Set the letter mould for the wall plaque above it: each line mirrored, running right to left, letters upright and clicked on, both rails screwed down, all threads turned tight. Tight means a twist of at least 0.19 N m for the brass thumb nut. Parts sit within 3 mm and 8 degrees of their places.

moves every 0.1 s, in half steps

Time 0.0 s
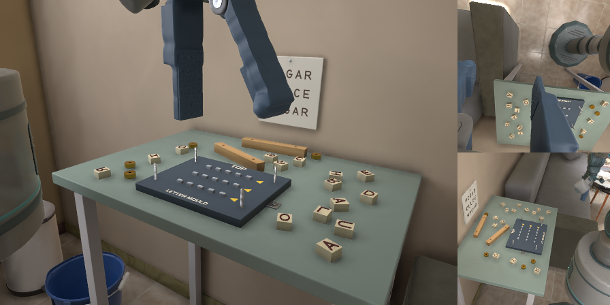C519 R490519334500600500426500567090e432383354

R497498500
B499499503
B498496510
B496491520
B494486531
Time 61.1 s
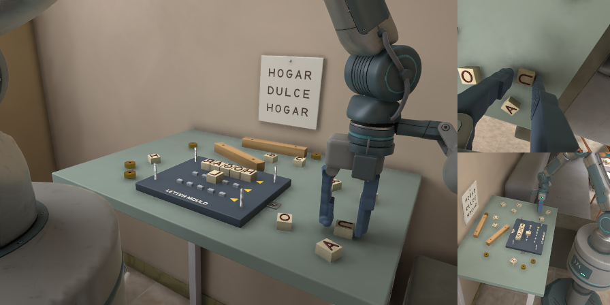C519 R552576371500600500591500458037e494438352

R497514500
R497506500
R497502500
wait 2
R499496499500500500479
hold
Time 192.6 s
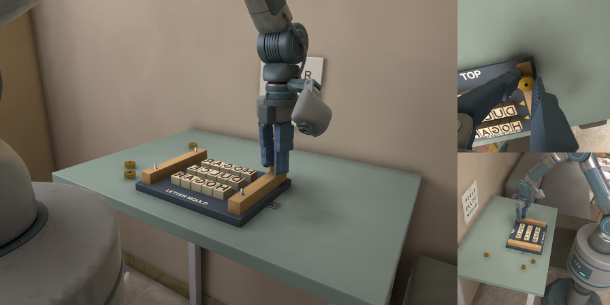C519 R526567414504600494548493413026e476432375

hold
hold
hold
R493498496500550500500
R486498494500596500500
R484498496500608500500
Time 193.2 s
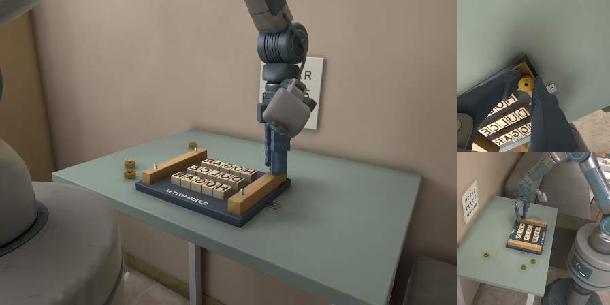C519 R525567413501600493508493401026e476433375

R486498497501594501500
R489498500501586501500
R487498501501584501500
R489498503501584501500
R490498504501584501500
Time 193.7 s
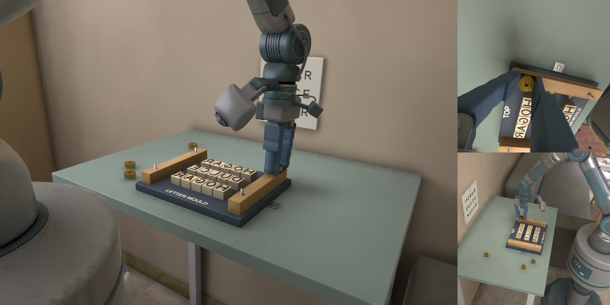C519 R522567414496600494437493423026e476433375

R491498506500584500500
R491498506500584500500
R493498507501584501500
R494498508501584501500
R497498508501584501500
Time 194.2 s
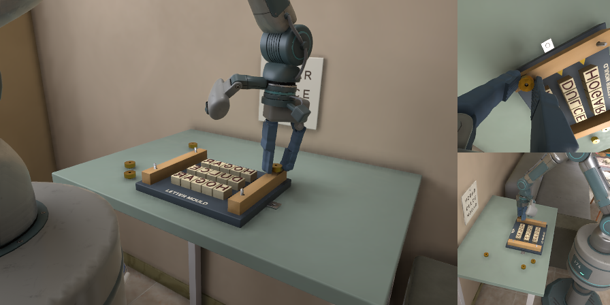C519 R521567416493600499401493486026e476433375

R497498508500584500500
R500498508500584500500
R500498508500584500500
R503498509501582499500
R504498507501584499500
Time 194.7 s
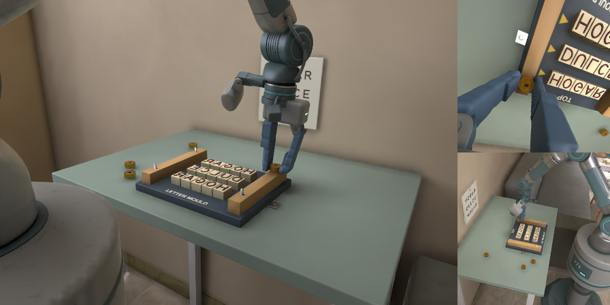C519 R522567418494600503417493556026e476433374

R506498506501584499500
R507498504501584499500
R507498504501584499500
R508498503501584499500
R510498502501584499500
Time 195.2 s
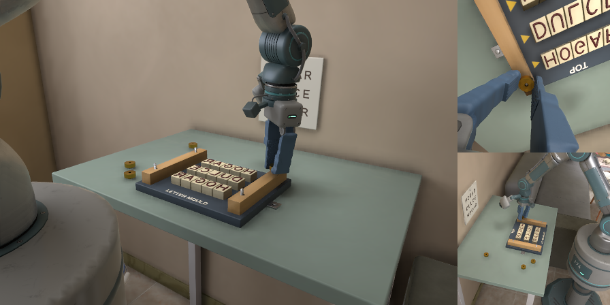C519 R524567420498600506477493597026e476432374

R510498499501584499500
R510498499501584499500
R510496496501584499500
R509496494501584499500
R510496493501584499500
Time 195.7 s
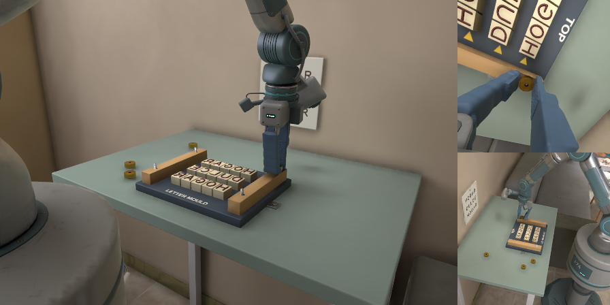C519 R526567420503600506548493587026e476432374

R509496492500584500500
R507496490500584500500
R499498499500496500500
hold
hold
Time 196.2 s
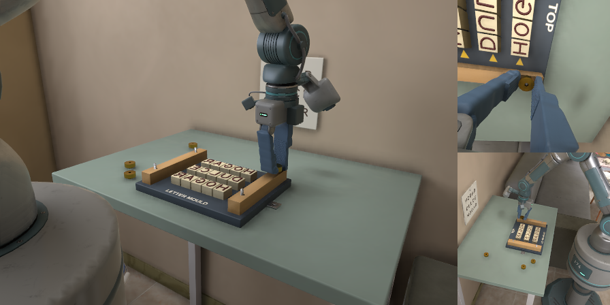C519 R527567419504600505565493575025e476432374

hold
hold
R501496496501514499500
R504496496501528499500
R503496497501526499500
hold
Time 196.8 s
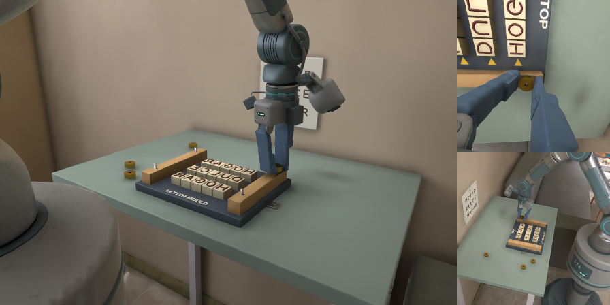C519 R527567419505600504574493567026e476432374

hold
hold
R501496499501502499510
R501496499501502499509
hold
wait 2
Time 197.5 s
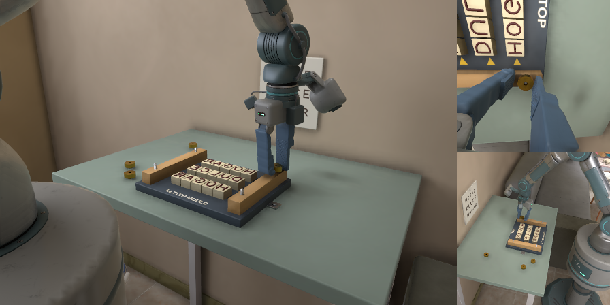C519 R528567419506600505575493566035e476432374

hold
R499492499
R499480499
R499470499
R497466500500498500500
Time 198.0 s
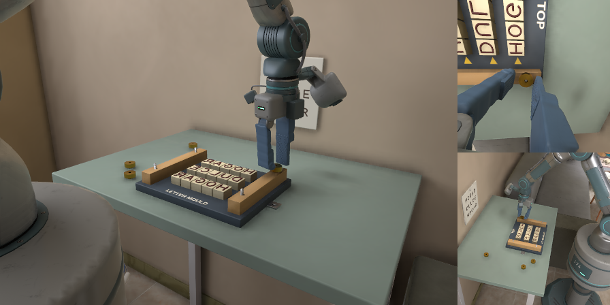C519 R527563419506600505575492566035e474431373

R482474501500484500500
R456486504497462500500
R421496505494436500500
R390496510494414500500
R370496513494400503500
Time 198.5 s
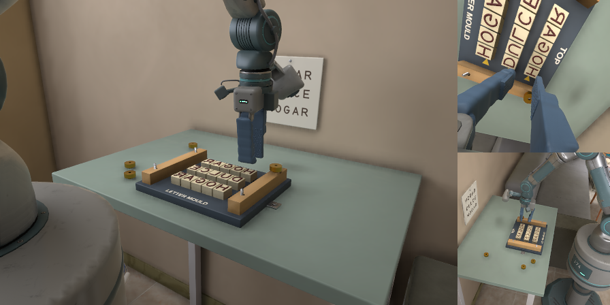C519 R510561421504600504534495594035e466426373

R364496513496394504500
R364498513496392504500
R363498511499390504500
R361498513499386504500
R363498511499386507500
